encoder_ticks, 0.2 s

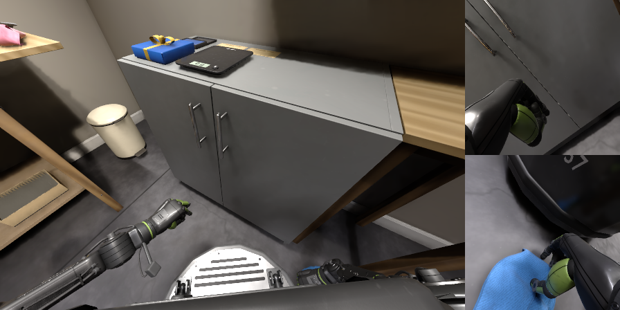R joints 0 39 -63 42 -57 38 31, 99 -347 22, 1 -11 -99, -19 98 -11, 26, tips 15 18 124, 15 76 125, 6 44 75, -10 40 66, -22 39 59. L joints -12 61 -35 129 0 -13 39, 332 136 407, 37 -35 -86, -63 59 -50, 0, tips 21 -44 80, 18 -47 124, 6 -43 74, -10 -40 66, -22 -38 60. Torso joints 7. Base. Camera 97 -6 975, 67 -5 -74, -8 -100 0
2049,2493,1330,2529,1401,2482,2395,26,15,18,124,15,76,125,6,44,75,-10,40,66,-22,39,59,1909,2738,1651,3516,2050,1897,2489,0,21,-44,80,18,-47,124,6,-43,74,-10,-40,66,-22,-38,60,7,0,0,2048

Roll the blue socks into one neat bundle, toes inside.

2050,2488,1331,2520,1402,2485,2390,27,15,18,124,15,76,126,6,44,75,-10,40,66,-21,39,59,1909,2738,1651,3516,2050,1897,2489,0,21,-45,81,18,-48,125,6,-44,74,-10,-40,66,-22,-38,60,7,0,0,2048
